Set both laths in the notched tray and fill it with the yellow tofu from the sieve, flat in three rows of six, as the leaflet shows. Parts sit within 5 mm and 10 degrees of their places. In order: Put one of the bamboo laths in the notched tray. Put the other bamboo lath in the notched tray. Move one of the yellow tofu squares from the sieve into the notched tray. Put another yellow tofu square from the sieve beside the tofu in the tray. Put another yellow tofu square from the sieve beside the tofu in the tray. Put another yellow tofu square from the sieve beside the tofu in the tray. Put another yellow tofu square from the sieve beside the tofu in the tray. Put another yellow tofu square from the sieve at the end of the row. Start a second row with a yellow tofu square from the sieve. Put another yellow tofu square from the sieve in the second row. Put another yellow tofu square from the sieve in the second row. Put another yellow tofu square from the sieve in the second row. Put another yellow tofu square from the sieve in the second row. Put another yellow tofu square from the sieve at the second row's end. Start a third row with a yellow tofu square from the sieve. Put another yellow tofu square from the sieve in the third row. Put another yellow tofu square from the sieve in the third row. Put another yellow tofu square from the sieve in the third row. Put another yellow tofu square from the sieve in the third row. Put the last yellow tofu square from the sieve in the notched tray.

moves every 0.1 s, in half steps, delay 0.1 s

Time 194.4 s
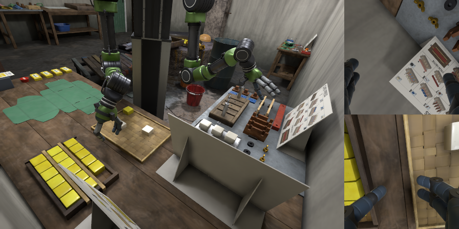C536 R446635392500600499560501580047t500467646i512532647m488532647e425598485 L621585421560556443519559579126t500575645i512426647m488426647e540597490

R510500665
R509500664
R509500664
R510500662
R509502661503502497500
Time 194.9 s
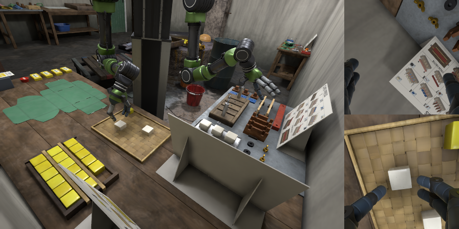C536 R449635427499600499560501580047t500467646i512532647m488532647e409595509 L621585421560556443519559579126t500575645i512426647m488426647e540597490

R507502644
R504502618
R502500582503500500500
R502500546
hold
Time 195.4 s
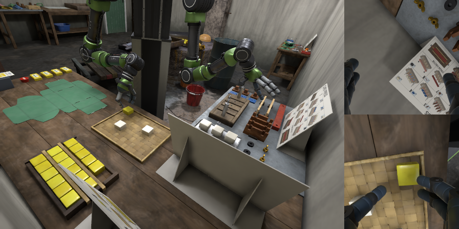C536 R451635455500600499560500580047t500467646i512532647m488532647e386588511 L621585421560556443519559579126t500575645i512426647m488426647e540597490

hold
hold
hold
hold
hold
R500500503
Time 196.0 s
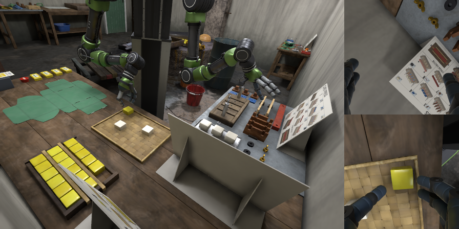C536 R451635457500600501560499580047t500467646i512532647m488532647e385588510 L621585421560556443519559579126t500575645i512426647m488426647e540597490

R500502503
hold
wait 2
R501518502t500498500i500502500m500502500
R504536502499502498500
R504546502
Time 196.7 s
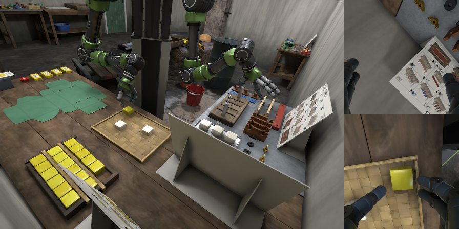C536 R451636457500600501560500580048t500467645i512532647m488532647e385588510 L621585421560556443519559579126t500575645i512426647m488426647e540597490

R503544500
R500534500
R498524501
hold
hold
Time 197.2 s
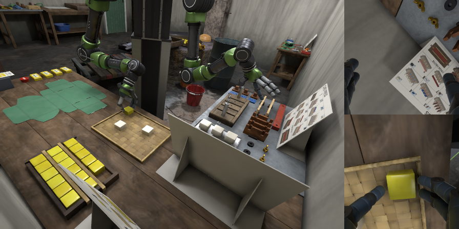C536 R452645457500600500561500579050t500466645i512533647m488533647e385588509 L621585421560556443519559579126t500575645i512426647m488426647e540597490

hold
R501500502
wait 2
Rt500505500i500495500m500495500
R498500501
Rt500505500i500495500m500495500
Rt500505500i500495500m500494500
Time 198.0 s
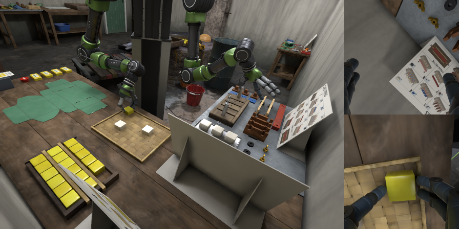C536 R452645457501600500561500579044t500469646i512530647m488530647e385588509 L621585421560556443519559579126t500575645i512426647m488426647e540597490

Rt500502500i500499500m500498500
Rt500505499i500497499m500496499
Rt500507498i500495499m500495498
hold
R498484501t500507498i500494499m500494499
R500460503
R502438480
R501432446
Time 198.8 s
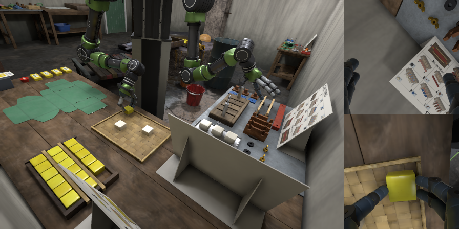C536 R452643457501600500561499579041t500471645i512529647m488529647e385588510 L621585421560556443519559579126t500575645i512426647m488426647e540597490

R502444404
R500464371
R500484352498498501500
R499494343
R499498343
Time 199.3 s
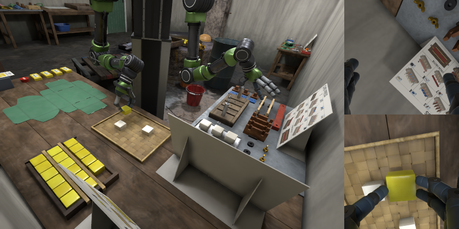C536 R452633437501600501561499579041t500471645i512529647m488529647e403593511 L621585421560556443519559579126t500575645i512426647m488426647e540597490

R499498343
R499500343
R499500343
R501498344
R501498344498498501500
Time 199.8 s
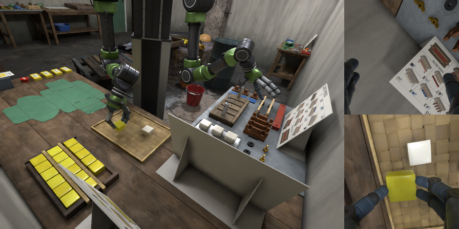C536 R452633404501600501560499580041t500471645i512529647m488529647e423598491 L621585421560556443519559579126t500575645i512426647m488426647e540597490

R501498344
R501498344
R500500347
R502502348
R502504364
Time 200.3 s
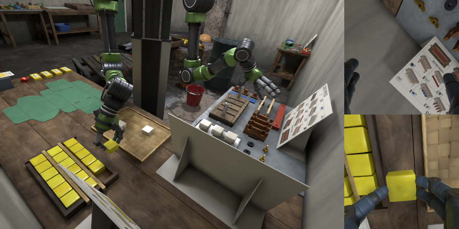C536 R452633370500600501559499580041t500471645i512529647m488529647e433593463 L621585421560556443519559579126t500575645i512426647m488426647e540597490

R503504390
R503504426
R502502462
hold
hold
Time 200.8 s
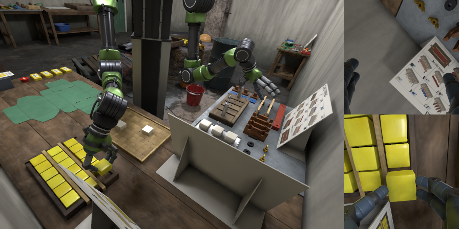C536 R452634348500600501559499580041t500471645i512529647m488529647e437585444 L621585421560556443519559579126t500575645i512426647m488426647e540597490

hold
hold
R498512501
R496524501
R494534502498500501500
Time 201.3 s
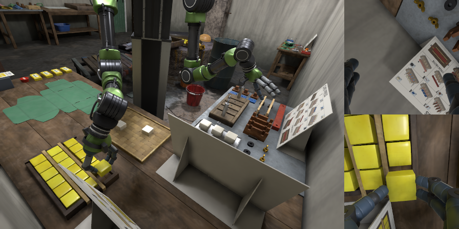C536 R452635348500600500559500580041t500471645i512529647m488529647e437584444 L621585421560556443519559579126t500575645i512426647m488426647e540597490

R496538501
R500538503
R500534503
R500526503499500498500
R498518501
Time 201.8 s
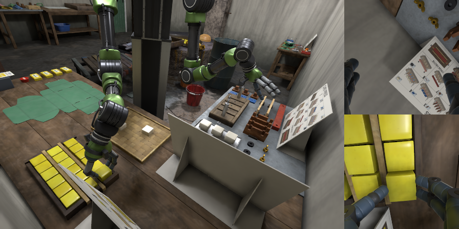C536 R452643348499600500559500580041t500471645i512529647m488529647e437585445 L621585421560556443519559579126t500575645i512426647m488426647e540597490

R497510503
R498504501
hold
hold
hold
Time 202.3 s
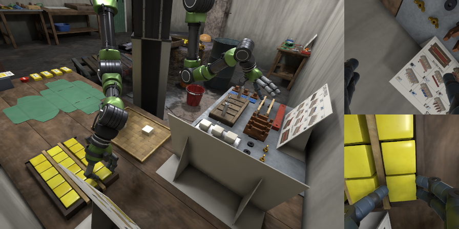C536 R452645348500600500559500580041t500471645i512529647m488529647e437585445 L621585421560556443519559579126t500575645i512426647m488426647e540597490

hold
hold
R498496501
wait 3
Rt500505499i500495499m500495499
Rt500502500i500498500m500498500
Rt500499500i500501500m500501500
Rt500498500i500502500m500502500
Rt500498500i500502500m500502500
Ri500502500m500502500
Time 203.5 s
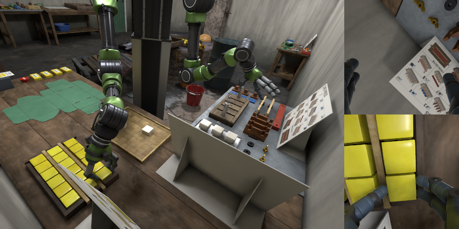C536 R452645348500600500559500580044t500469645i512530647m488530647e437585445 L621585421560556443519559579126t500575645i512426647m488426647e540597490

R497496503i500501500
R498476504
R498450504
R501416504t500499500
R502390506
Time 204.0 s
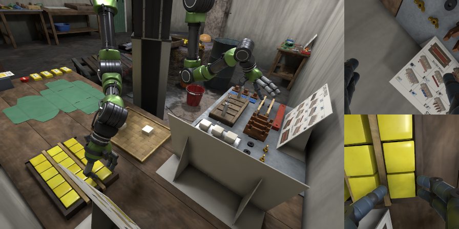C536 R452642348500600499559501580046t500468645i512532647m488532647e437585445 L621585421560556443519559579126t500575645i512426647m488426647e540597490

R508374512
R516374525
R534406552503500500500
R551444575
R555476582
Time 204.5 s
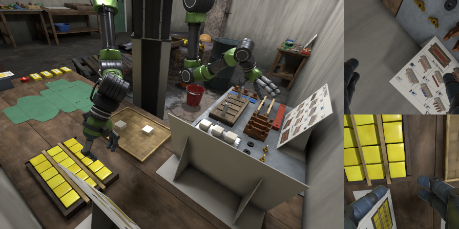C536 R454618351500600499559501580047t500468645i512532647m488532647e438585445 L621585421560556443519559579126t500575645i512426647m488426647e540597490

R547490570
R528498545
hold
hold
hold
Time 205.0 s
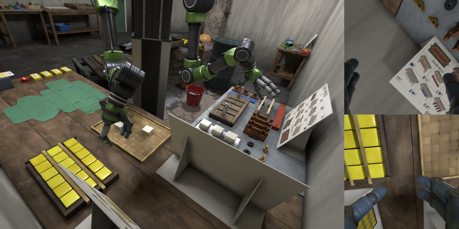C536 R463615364500600500559500580047t500468645i512532647m488532647e440588453 L621585421560556443519559579126t500575645i512426647m488426647e540597490

R498498501
hold
hold
hold
hold
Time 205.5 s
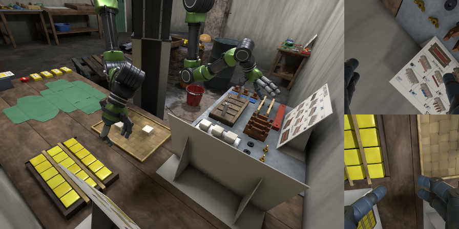C536 R463615364500600500559500580047t500468645i512532647m488532647e440588452 L621585421560556443519559579126t500575645i512426647m488426647e540597490

hold
hold
hold
hold
hold
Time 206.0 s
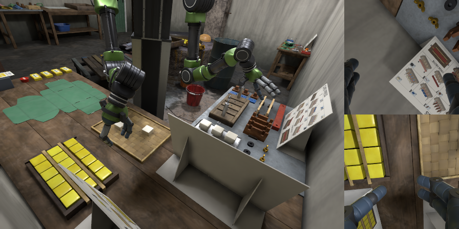C536 R463615364500600500559500580047t500468645i512532647m488532647e440588452 L621585421560556443519559579126t500575645i512426647m488426647e540597490

done
